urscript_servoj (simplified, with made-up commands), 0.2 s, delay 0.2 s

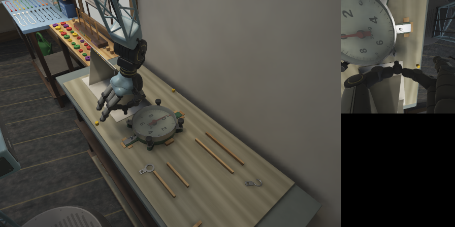R joints 28 42 35 124 -26 29 -144, 548 61 119, -13 17 -98, -97 16 16, 18, tips 0 -23 159, 30 98 175, 0 18 160, -30 94 177. Torso joints 632. Camera 268 -573 722, 46 56 -69, 78 -63 1
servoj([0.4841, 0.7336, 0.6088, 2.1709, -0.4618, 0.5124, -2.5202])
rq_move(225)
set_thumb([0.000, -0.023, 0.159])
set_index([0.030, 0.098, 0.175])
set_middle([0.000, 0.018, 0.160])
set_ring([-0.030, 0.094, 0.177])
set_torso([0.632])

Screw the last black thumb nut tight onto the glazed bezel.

servoj([0.4535, 0.7732, 0.5668, 2.1594, -0.4902, 0.4757, -2.5076])
rq_move(250)
set_thumb([0.000, -0.010, 0.152])
set_index([0.030, 0.098, 0.176])
set_middle([0.000, -0.002, 0.149])
